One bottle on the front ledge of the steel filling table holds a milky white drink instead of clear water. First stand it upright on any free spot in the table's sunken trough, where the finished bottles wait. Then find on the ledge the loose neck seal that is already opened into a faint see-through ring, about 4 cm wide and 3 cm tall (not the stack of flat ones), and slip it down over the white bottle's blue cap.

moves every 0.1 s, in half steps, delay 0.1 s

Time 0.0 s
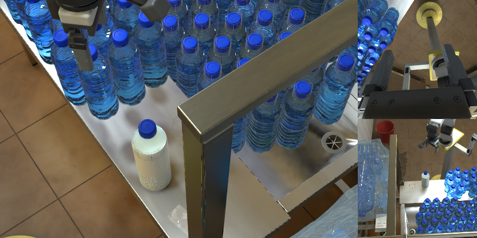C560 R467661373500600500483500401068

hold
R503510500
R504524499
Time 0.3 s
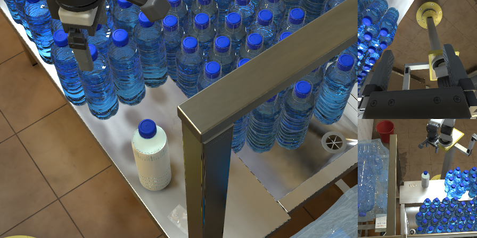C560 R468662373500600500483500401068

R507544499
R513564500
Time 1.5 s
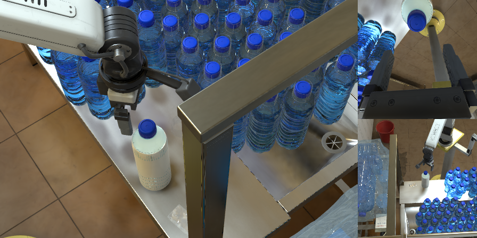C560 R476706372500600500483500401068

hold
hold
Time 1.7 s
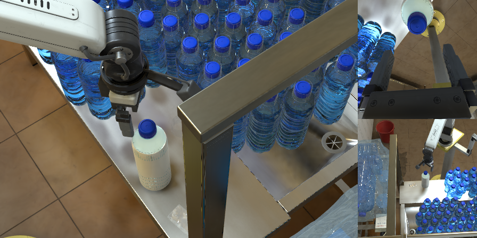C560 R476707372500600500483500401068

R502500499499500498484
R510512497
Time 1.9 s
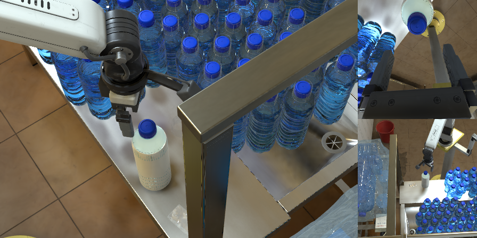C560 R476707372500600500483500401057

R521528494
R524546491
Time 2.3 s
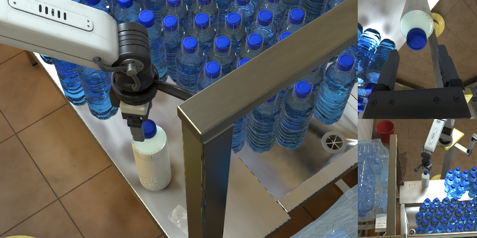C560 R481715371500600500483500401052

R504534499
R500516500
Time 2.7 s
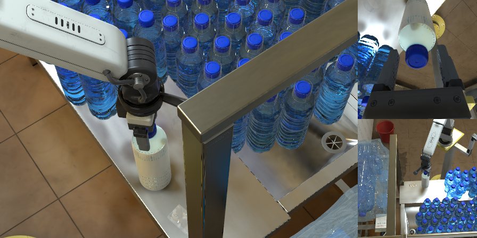C560 R481720371500600500483500401052

hold
hold
R500500500500500500460
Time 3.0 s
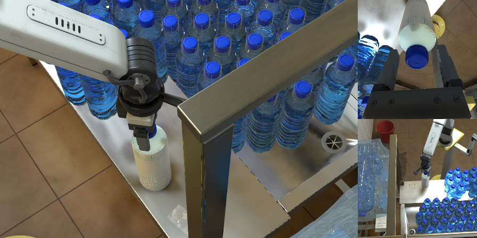C560 R481720371500600500483500401052

R500500500500500500460
R500500500500500500461
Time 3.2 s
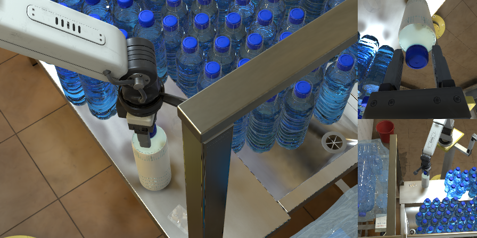C560 R481720371500600500483500401031

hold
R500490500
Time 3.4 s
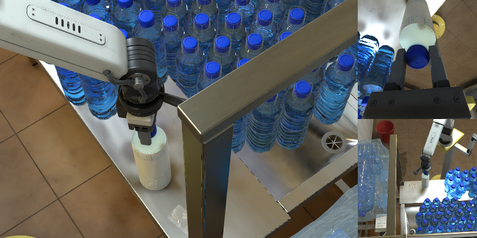C560 R481720371500600500483500401030

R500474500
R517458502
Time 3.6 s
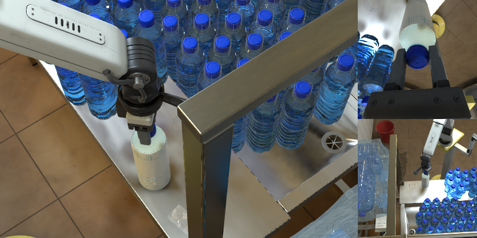C560 R481718371500600500483500401030

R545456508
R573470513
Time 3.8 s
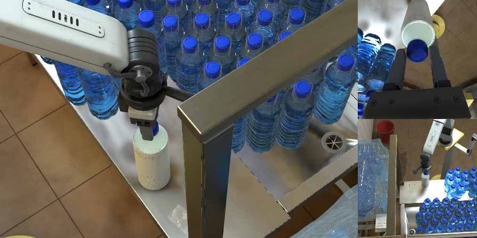C560 R486713371501600500483500401032

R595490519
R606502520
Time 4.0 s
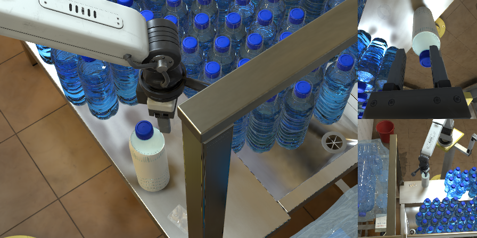C560 R495712373500600500483500401015

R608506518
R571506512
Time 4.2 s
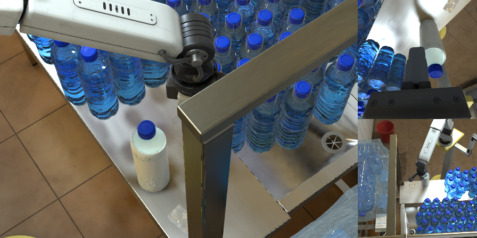C560 R504712374500600500483500401000

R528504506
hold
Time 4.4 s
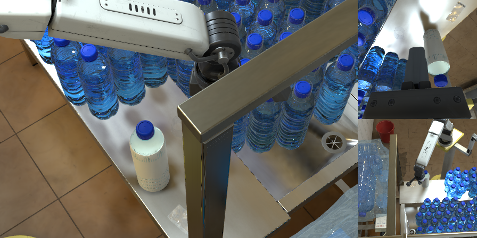C560 R510713376500600500483500401000

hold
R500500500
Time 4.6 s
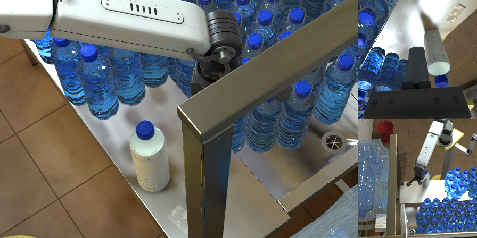C560 R510713376500600500483500401000

R496500498500500500540
R479498496500500500540
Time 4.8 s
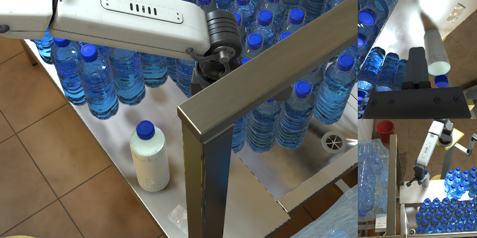C560 R510713376500600500483500401000

R458496493500500500540
R430494487500500500530
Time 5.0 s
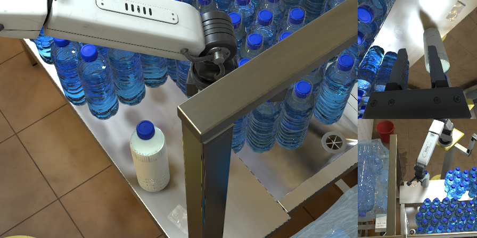C560 R506712375500600500483500401046

R410492481
R396490479
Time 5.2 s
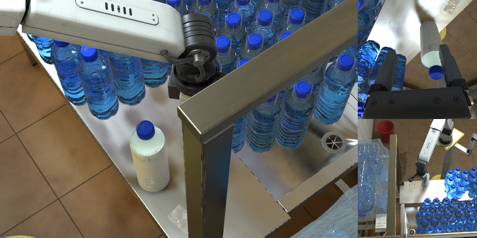C560 R497712373501600500483500401058

R400498481501500502500
R427524487
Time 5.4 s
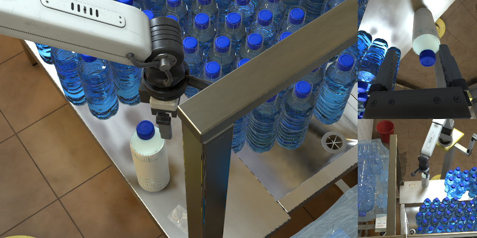C560 R486711371500600500483500401058

R460544491
R483544495
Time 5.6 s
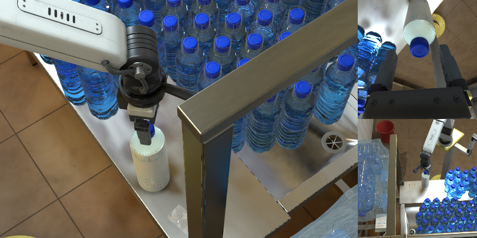C560 R481716370500600500483500401058

R496534498
R500518500
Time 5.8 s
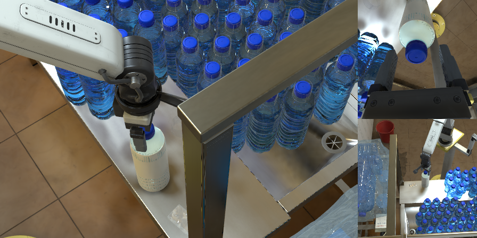C560 R480719370500600500483500401058

hold
hold
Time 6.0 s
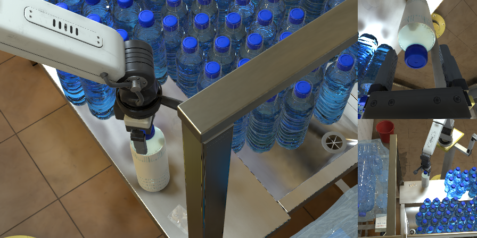C560 R480720370500600500483500401058

R501500502500500500460
R501500502500500500460
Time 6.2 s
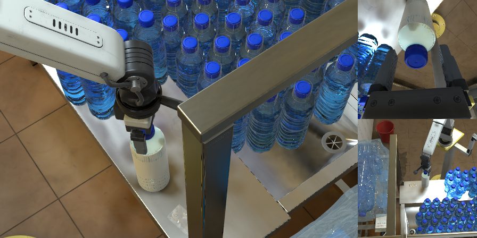C560 R480720370500600500483500401051

R500500500500500500460
R500500500500500500469
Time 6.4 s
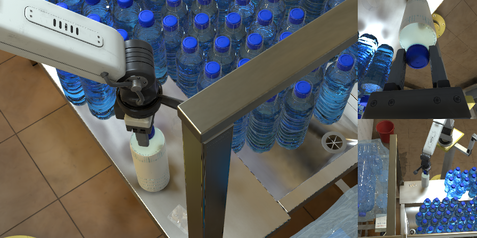C560 R480720370500600500483500401030

hold
R500488500
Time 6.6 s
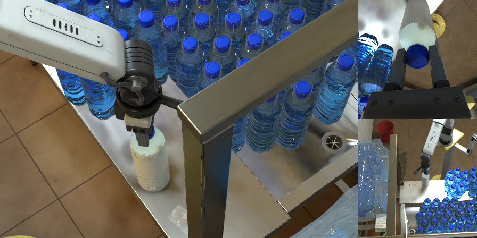C560 R480720370500600500483500401030

R500470500
R521458504
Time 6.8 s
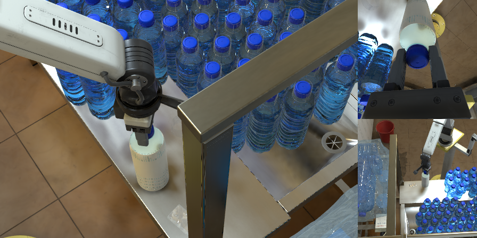C560 R480718370500600500483500401030

R550454508
R581468514
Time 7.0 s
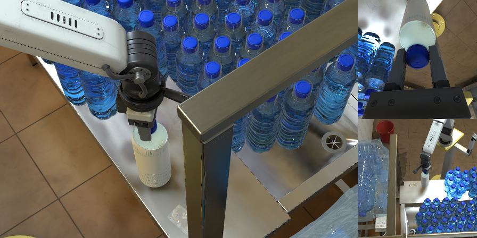C560 R485713371499600500483500401030

R598486519
R607500521
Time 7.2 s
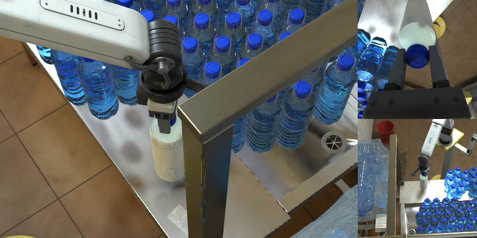C560 R495712373499600500483500401030

R610502522
R606502520
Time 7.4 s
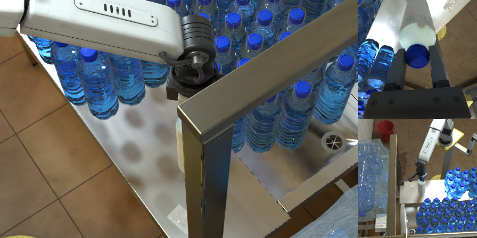C560 R504712374499600500483500401030

R600502519
R593502517
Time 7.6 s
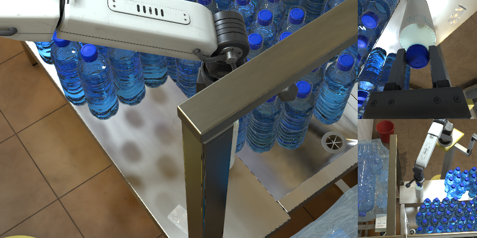C560 R517713377499600500483500401030

R582500516
R575500514
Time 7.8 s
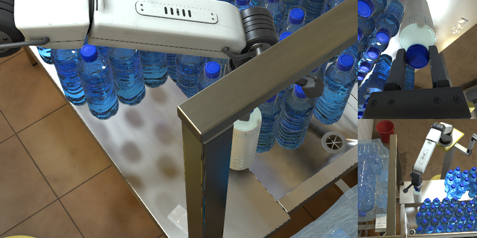C560 R526714378499600500483500401030

R561506512
R543518509
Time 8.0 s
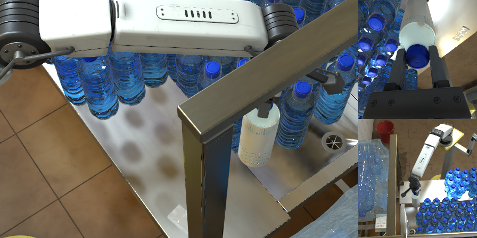C560 R533715380499600500483500401030

R524518504
R510510500
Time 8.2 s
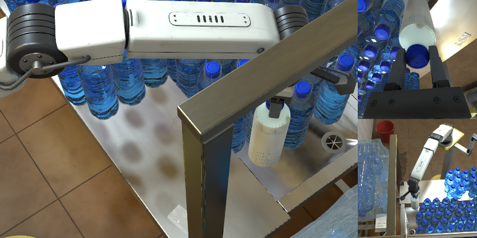C560 R535717380500600500483500401030

hold
hold
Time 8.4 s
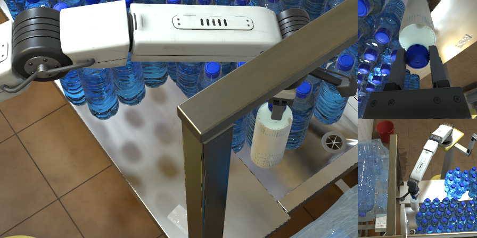C560 R536718380500600500483500401030

hold
hold
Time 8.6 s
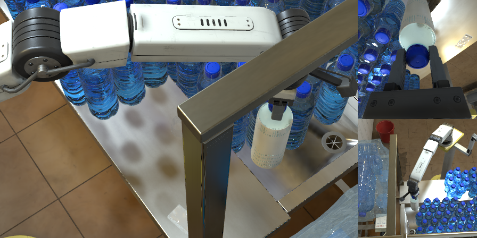C560 R536718380500600500483500401030

R500514500
R501536502
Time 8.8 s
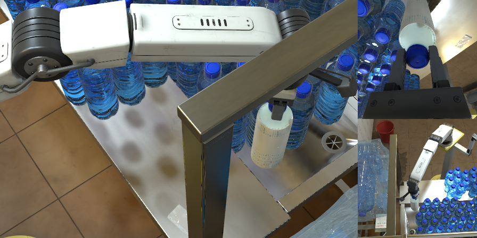C560 R536718380500600500483500401030

R498564501
R498578501
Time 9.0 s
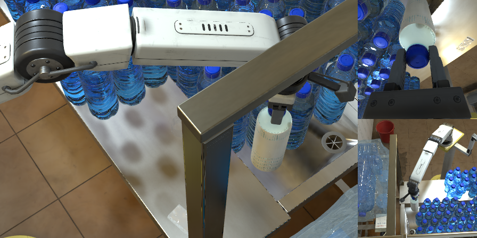C560 R536725380500600500483500401030

R500574500
R500558500
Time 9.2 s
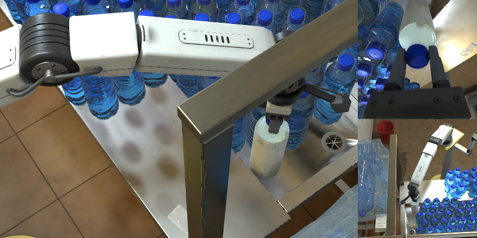C560 R536734380500600500483500401030

R500538500
R499522498
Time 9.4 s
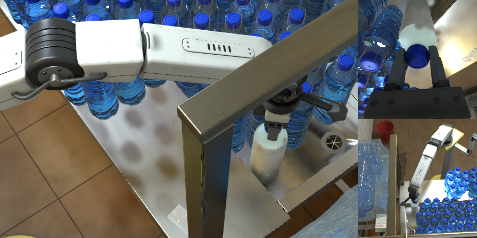C560 R536739380500600500483500401030

R500508500
R500500500
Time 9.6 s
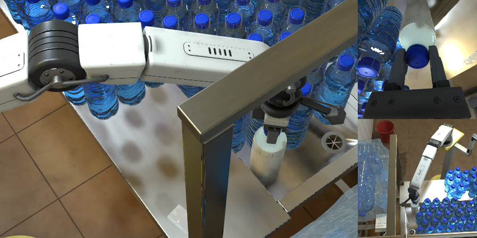C560 R536740380500600500483500401030

hold
hold
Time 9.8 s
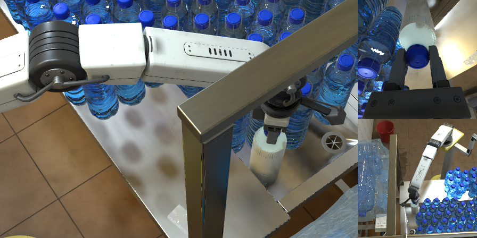C560 R536740380500600500483500401030

R500500500500500500524
hold
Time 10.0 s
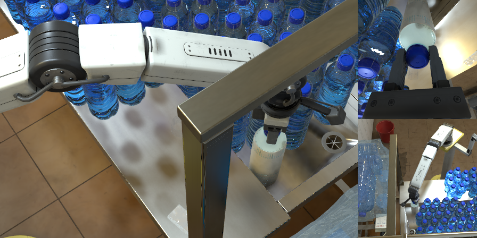C560 R536740380500600500483500401031

hold
hold
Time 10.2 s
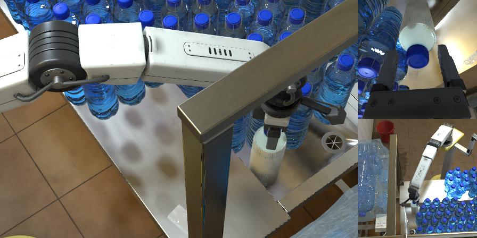C560 R536740380500600500483500401054

R499492498
R499474498
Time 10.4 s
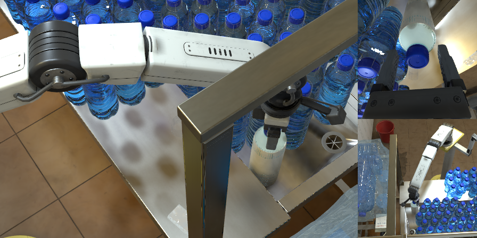C560 R536740380500600500483500401054

R493458503500494500500
R481450508500484500500
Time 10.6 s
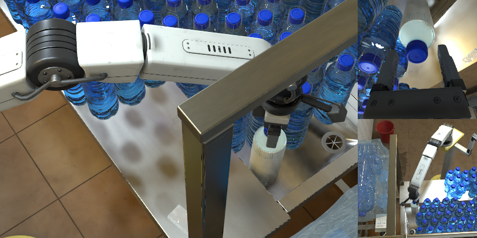C560 R536736380500600500483500401054

R466460512500474500500
R456480515500468500500
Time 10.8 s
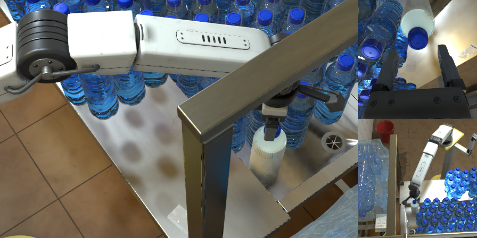C560 R532730381500600500493500400054

R450496517500464500500
R450502517500462500500
